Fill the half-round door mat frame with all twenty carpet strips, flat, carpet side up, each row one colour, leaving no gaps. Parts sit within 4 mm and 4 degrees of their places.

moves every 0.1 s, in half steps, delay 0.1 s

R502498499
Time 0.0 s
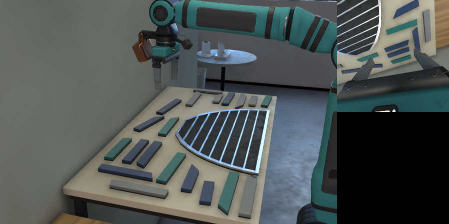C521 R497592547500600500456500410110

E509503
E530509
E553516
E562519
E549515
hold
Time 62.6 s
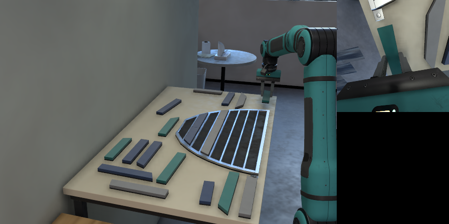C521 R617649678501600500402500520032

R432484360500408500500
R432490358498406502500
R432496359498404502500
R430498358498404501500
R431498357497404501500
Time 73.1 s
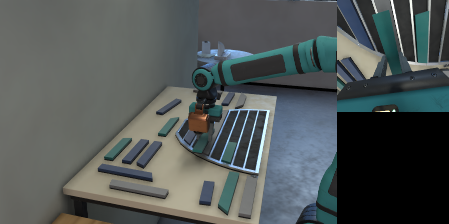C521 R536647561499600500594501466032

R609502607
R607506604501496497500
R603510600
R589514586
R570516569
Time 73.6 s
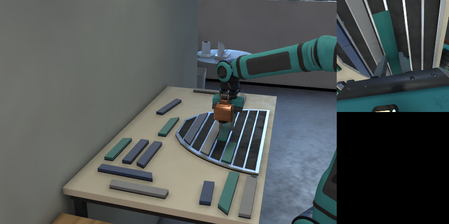C521 R559649584499600499595501468032

R547514545
R528510526501498497500
hold
R505500503
hold
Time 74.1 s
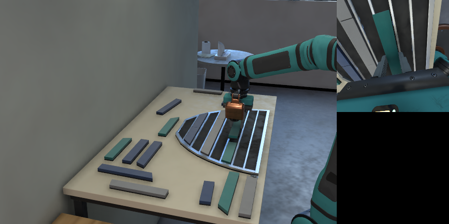C521 R567651592500600500595500469032

R502498499
hold
hold
hold
R501508497503500501500
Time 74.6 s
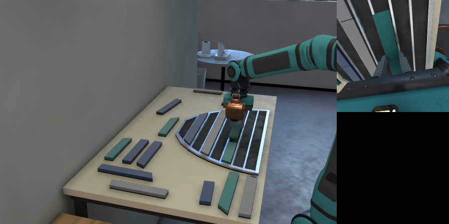C521 R567651593500600500595500469032

R501516497
R501518496
R498512494
R498506494
R500504494
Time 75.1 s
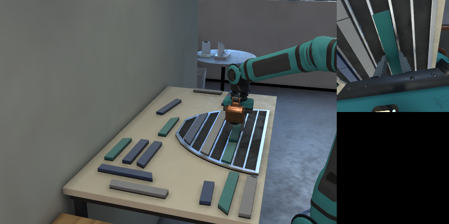C521 R567655592500600501595501469032

R501504496
R501506496
R501508497
R501510497
R501508497
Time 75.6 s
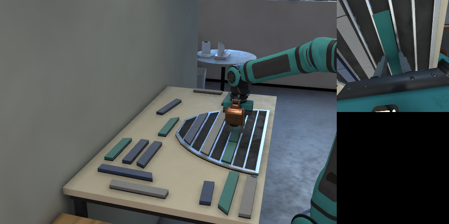C521 R567656591500600501595501469032

R499506498
hold
hold
R500502500501500502500
hold
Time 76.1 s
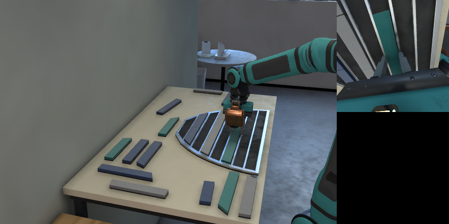C521 R567657591500600501595500469032

hold
hold
R502498499500500500500
hold
hold
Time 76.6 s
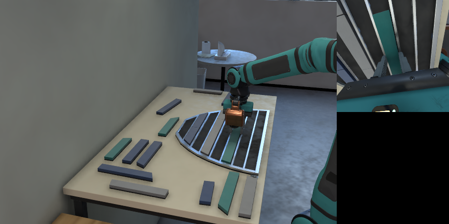C521 R567657591500600501595500469032

hold
R501498497500500500514
R501498497500500500507
hold
hold
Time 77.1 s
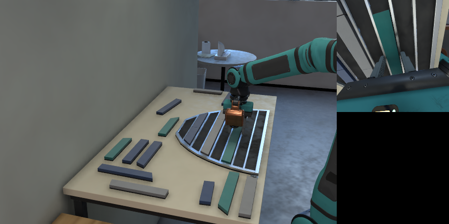C521 R567657591500600500595500469039

R500494500
R500482500501500502500
R493468498501500502507
R479454492
R451450485
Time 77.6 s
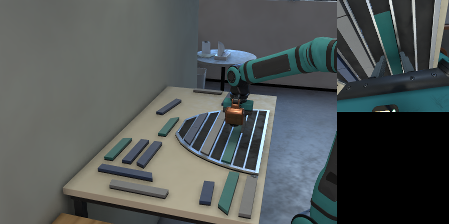C521 R566654591499600501595501469046

R414456475
R384468468
R364478465
R357486463
R357492461498500501500
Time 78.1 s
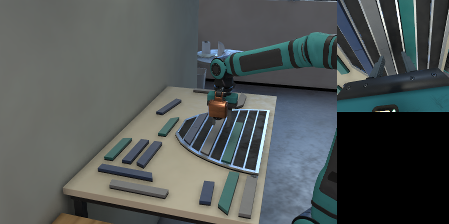C521 R544646586500600501595501469046

R357496461
R355498461
R355500462
R355498462
R357498461
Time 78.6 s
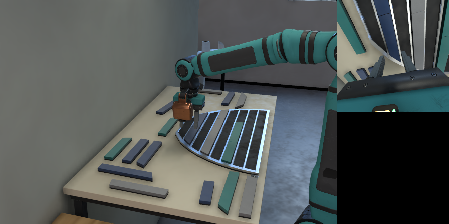C521 R512646578500600501595500469046

R355498462
R355500462
R355502462
R357508461498502501500
R359516462
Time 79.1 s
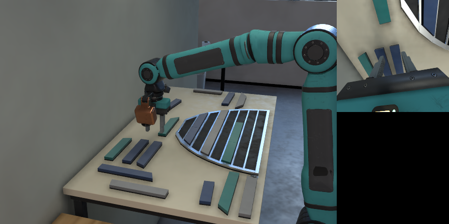C521 R479646569500600501595500469046

R370526465
R391534471
R419534479
R449528486
R472518493
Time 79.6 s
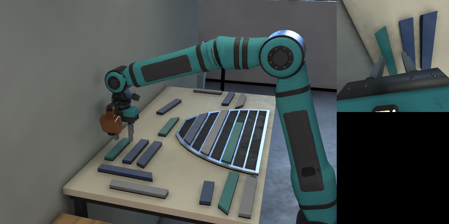C521 R454652562501600500595499468046

hold
hold
hold
hold
hold
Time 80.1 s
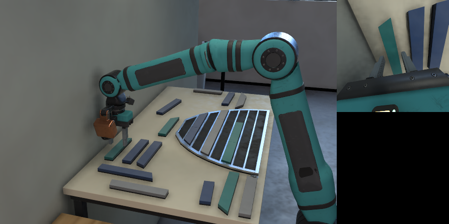C521 R452654562500600500595500468046

hold
hold
R500502500
R500508500
R500512500
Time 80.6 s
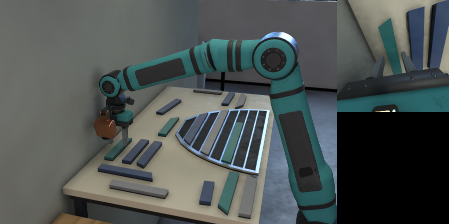C521 R452655562500600500595500468046

R503512501
R503510501
R502510499
R502506499
R502504499
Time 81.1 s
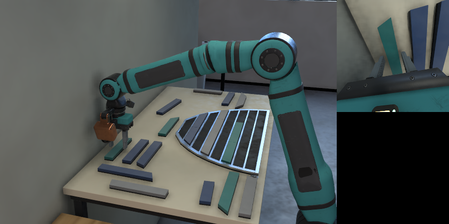C521 R452658562500600500595500468046

hold
R502498499501500502460
R502496499500500500460
R502496499500500500460
R500498500500500500490
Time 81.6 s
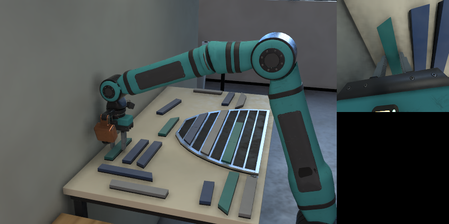C521 R452658562500600500595500468032

R500498500500500500490
R502498499500500500490
hold
hold
hold
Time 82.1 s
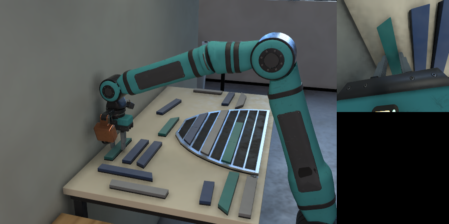C521 R452658562500600500595500468032

hold
R502480499
R504462501
R518450509
R539450521
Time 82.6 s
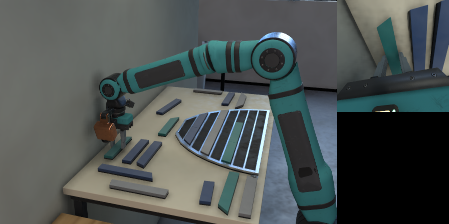C521 R452655562500600500595500468032

R573460541
R602470558
R625478570
R632486573502500499500
R635492575
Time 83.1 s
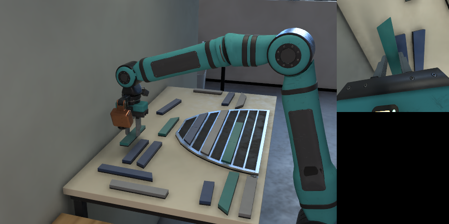C521 R471648573499600499595500468032

R633496575
R633496576
R635498575
R635498575
R635498575
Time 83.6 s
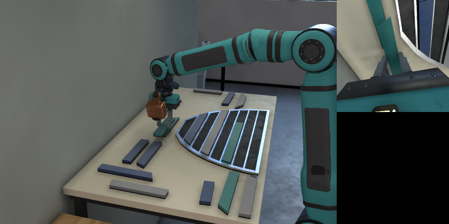C521 R501647590499600500595501468032

R635498575
R635498575
R635498575
R635498575502498499500
R635498575
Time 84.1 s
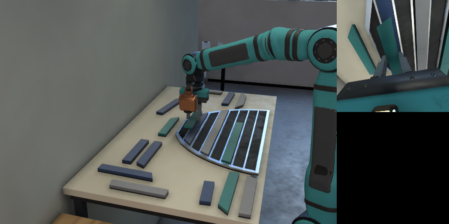C521 R530647607499600500595501468032

R635498575
R634498574
R634500574
R633504572
R626510571
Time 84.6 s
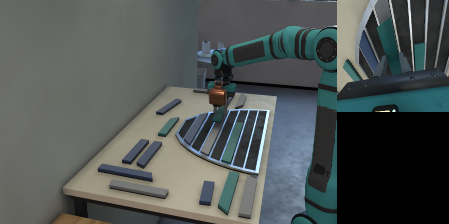C521 R560647624498600500595502469032

R608514560
R585516548
R559514531
R535508518
R517502507
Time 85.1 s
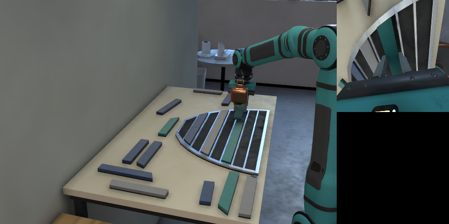C521 R580651635499600500595501469032

hold
hold
hold
hold
hold
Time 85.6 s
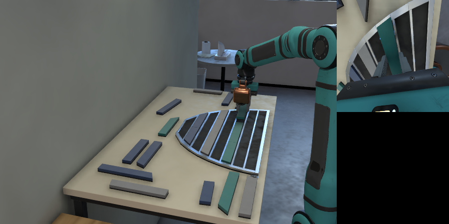C521 R581651636499600500595501469032

hold
R499506498
R501514496499500498500
R500518494
R499512492
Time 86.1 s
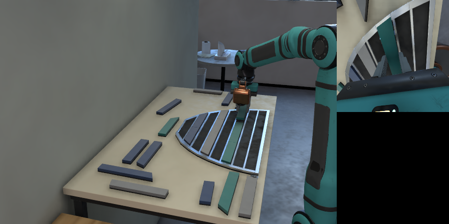C521 R581653636500600500595500469032

R499506492
R499502492
hold
R499500496
R499502498
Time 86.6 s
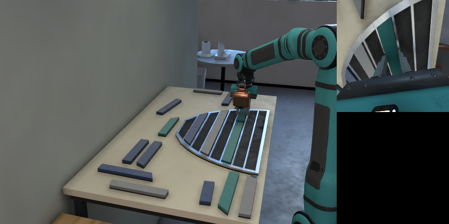C521 R581655634500600500595500469032

R499504498
R502506499
R502508499
R502508499
R499506498
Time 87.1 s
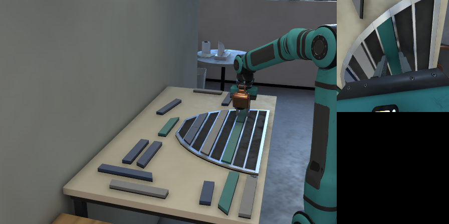C521 R581657635500600500595500469032

hold
hold
hold
R501498497
hold
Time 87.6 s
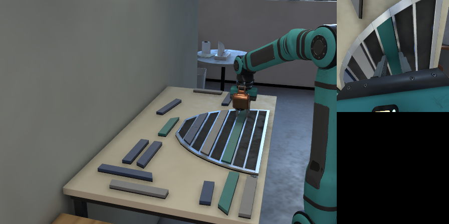C521 R581657635500600500595500469032

hold
hold
R501498497500500500514
R499498498500500500507
hold
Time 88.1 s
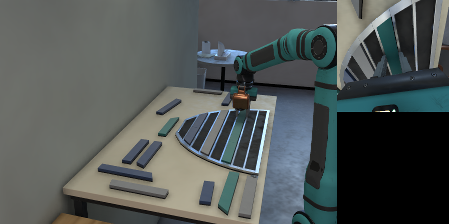C521 R581657635500600500595500469043

hold
R501492497
R501480497
R496466501502500499507
R481454506502502499500
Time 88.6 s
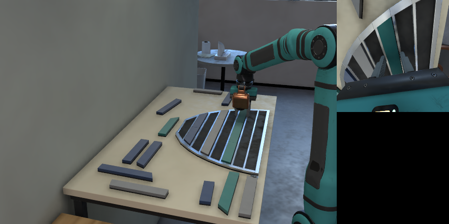C521 R581656635500600500595500469041

R456450519500504500500
R423456534500506500500
R393468547500506500500
R377480554501508502500
R371486555501508502500
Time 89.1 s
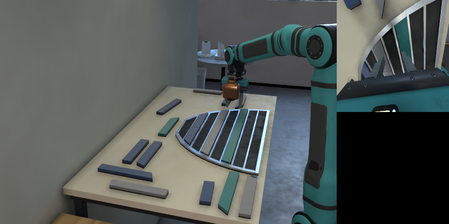C521 R566647641501600500594499466046

R372492557501508502500
R370494557501508502500
R370498557501508502500
R368498558501508502500
R370502557501508502500
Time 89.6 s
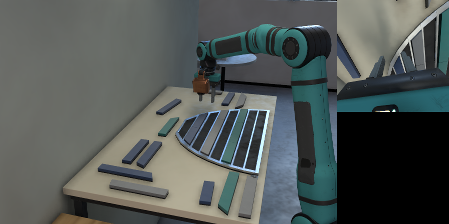C521 R537646655500600500591500459046

R371506558501508502500
R374514557501508502500
R385524551501508502500
R403532542
R426534531501504502500
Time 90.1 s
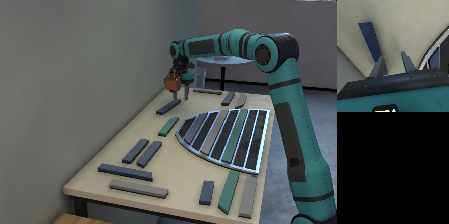C521 R509649667500600500589500454046

R454526520
R476516510
R490504503
hold
hold
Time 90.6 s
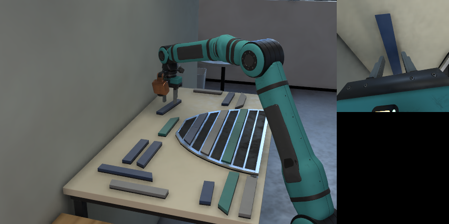C521 R500654671500600500588500453046

hold
hold
hold
hold
hold
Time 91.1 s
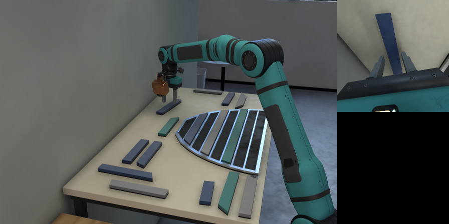C521 R500654671500600500588500453046

hold
R501496497
hold
hold
R503502496
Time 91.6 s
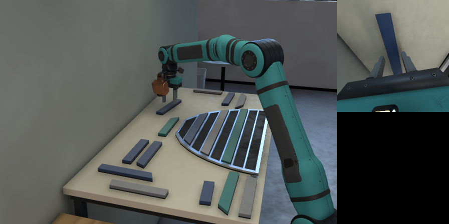C521 R500654671500600500588500453046

R503508496
R503510496500502500500
R501510497
R501510497
R499510498
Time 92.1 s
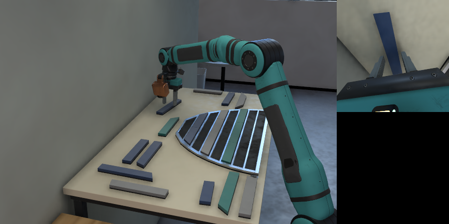C521 R501657671500600500588500452046

hold
R501502497
hold
R501498497500500500460
R502498499500500500460
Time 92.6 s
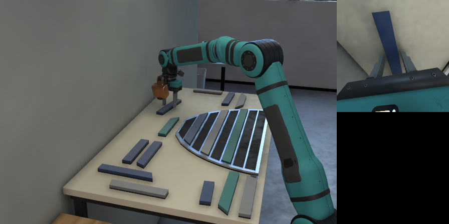C521 R500658671500600500588500452046

R502498499500500500460
hold
hold
hold
hold
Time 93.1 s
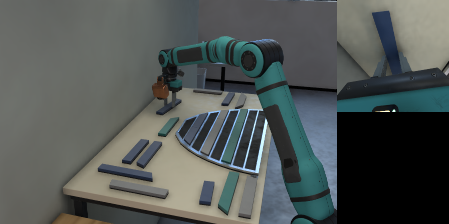C521 R500658671500600500588500452032

hold
R501480497
R502462495
R508448482502510499500
R520448462502524499500
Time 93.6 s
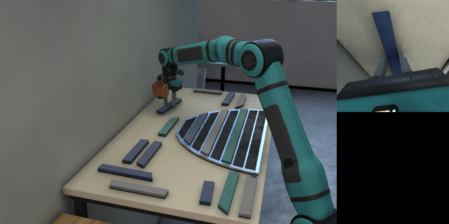C521 R501655671500600500588500452032

R540456429500546500500
R558464400500566500500
R570476379500578500500
R574484368500584500500
R576490368499586502500
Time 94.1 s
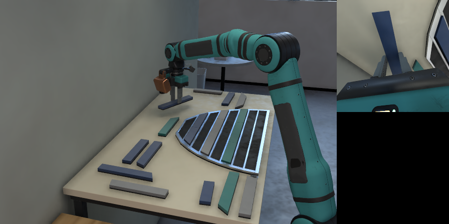C521 R511647652500600500559500419032

R576494368499588502500
R575496369500588500500
R575498368500586500500
R577496368500586500500
R576496367498586500500
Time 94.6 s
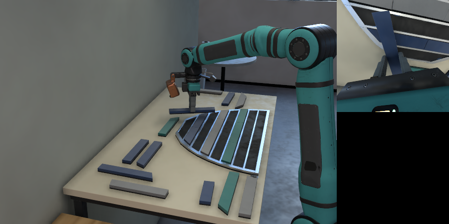C521 R528647623500600501495501400032

R575496368498588500500
R575496367498588500500
R575496368500586500500
R576496368500586500500
R576498370499586498500
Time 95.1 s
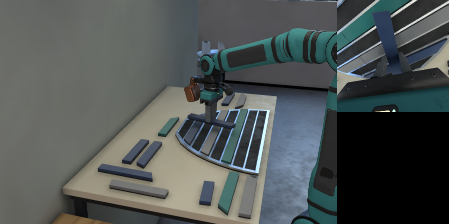C521 R545647594499600501434500425032

R575498369499588499500
R575498369498586499500
R576500370500586500500
R575504372500584500500
R572508379500582500500
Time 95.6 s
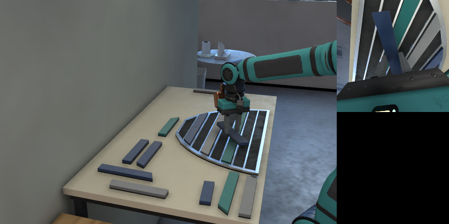C521 R562647565500600501401500483032

R561514396498570500500
R548516419498554500500
R531514445498536498500
R518508469500522498500
R508502485
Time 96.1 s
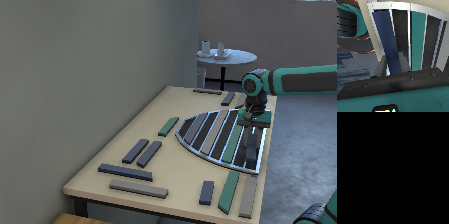C521 R573650545500600501404500528032

hold
R502498499
hold
hold
hold
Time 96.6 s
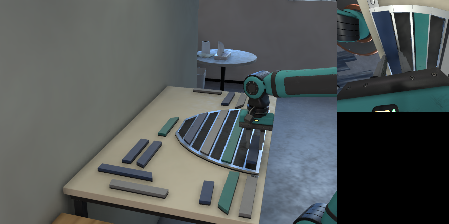C521 R574651544501600500405501531032

hold
hold
hold
R501500502
hold
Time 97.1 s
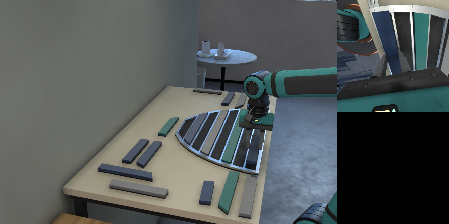C521 R574651544501600500405501531032

hold
hold
R500508500
R500516500
R500520500
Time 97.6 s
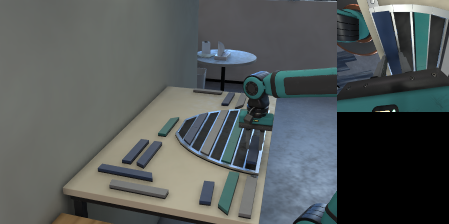C521 R574652545501600501405501531032

R500520500
R500518500
R500516500
R502512499
R502508499
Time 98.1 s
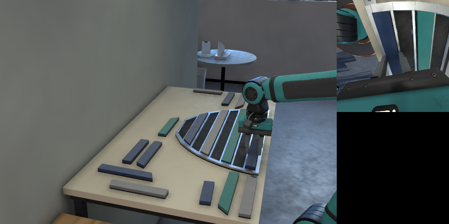C521 R574656545501600500405501531032

hold
R500502500502500499500
hold
hold
hold
